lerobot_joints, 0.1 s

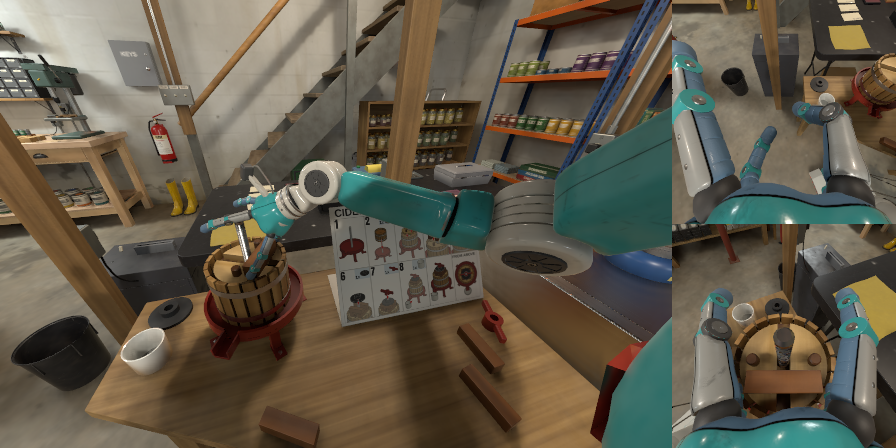R joints 27 25 -29 87 49 -44 118, 573 -126 984, 59 57 -57, 21 -79 -58, 126, tips 0 -72 123, 73 0 123, 0 89 114, -89 0 114. L joints 14 15 27 124 41 -93 113, 478 370 1130, 76 -28 -59, 14 -81 57, 30, tips 0 22 124, 96 0 109, 0 -22 124, -96 0 109. Torso joints 611. Base. Head -36 30. Camera 149 -53 1231, 70 -51 -50, -59 -81 0
{"right_j1.pos": 27.4, "right_j2.pos": 25.3, "right_j3.pos": -28.6, "right_j4.pos": 86.9, "right_j5.pos": 49.2, "right_j6.pos": -44.4, "right_j7.pos": 117.8, "right_grip.pos": 100, "right_thumb_x.pos": 0.0, "right_thumb_y.pos": -72.2, "right_thumb_z.pos": 123.0, "right_index_x.pos": 72.7, "right_index_y.pos": 0.0, "right_index_z.pos": 123.1, "right_middle_x.pos": 0.0, "right_middle_y.pos": 89.1, "right_middle_z.pos": 113.9, "right_ring_x.pos": -88.7, "right_ring_y.pos": 0.0, "right_ring_z.pos": 113.9, "left_j1.pos": 13.8, "left_j2.pos": 14.7, "left_j3.pos": 26.6, "left_j4.pos": 123.9, "left_j5.pos": 40.7, "left_j6.pos": -93.4, "left_j7.pos": 113.2, "left_grip.pos": 24, "left_thumb_x.pos": 0.0, "left_thumb_y.pos": 21.7, "left_thumb_z.pos": 123.6, "left_index_x.pos": 95.5, "left_index_y.pos": 0.0, "left_index_z.pos": 109.1, "left_middle_x.pos": 0.0, "left_middle_y.pos": -21.6, "left_middle_z.pos": 124.0, "left_ring_x.pos": -95.5, "left_ring_y.pos": 0.0, "left_ring_z.pos": 109.1, "t1.pos": 611.3, "forward.pos": 0.0, "left.pos": 0.0, "turn_left.pos": 0.0, "pan.pos": -36.0, "tilt.pos": 30.0}

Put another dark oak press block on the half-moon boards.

{"right_j1.pos": 27.4, "right_j2.pos": 25.3, "right_j3.pos": -28.6, "right_j4.pos": 86.9, "right_j5.pos": 49.2, "right_j6.pos": -44.4, "right_j7.pos": 117.8, "right_grip.pos": 100, "right_thumb_x.pos": 0.0, "right_thumb_y.pos": -72.4, "right_thumb_z.pos": 123.0, "right_index_x.pos": 72.4, "right_index_y.pos": 0.0, "right_index_z.pos": 123.0, "right_middle_x.pos": 0.0, "right_middle_y.pos": 89.2, "right_middle_z.pos": 113.8, "right_ring_x.pos": -88.8, "right_ring_y.pos": 0.0, "right_ring_z.pos": 113.8, "left_j1.pos": 13.8, "left_j2.pos": 14.7, "left_j3.pos": 26.6, "left_j4.pos": 123.9, "left_j5.pos": 40.7, "left_j6.pos": -93.4, "left_j7.pos": 113.2, "left_grip.pos": 77, "left_thumb_x.pos": 0.0, "left_thumb_y.pos": 60.5, "left_thumb_z.pos": 127.0, "left_index_x.pos": 78.3, "left_index_y.pos": 0.0, "left_index_z.pos": 120.8, "left_middle_x.pos": 0.0, "left_middle_y.pos": -61.3, "left_middle_z.pos": 126.2, "left_ring_x.pos": -78.3, "left_ring_y.pos": 0.0, "left_ring_z.pos": 120.8, "t1.pos": 611.3, "forward.pos": -0.2, "left.pos": 0.0, "turn_left.pos": 0.0, "pan.pos": -35.9, "tilt.pos": 30.0}
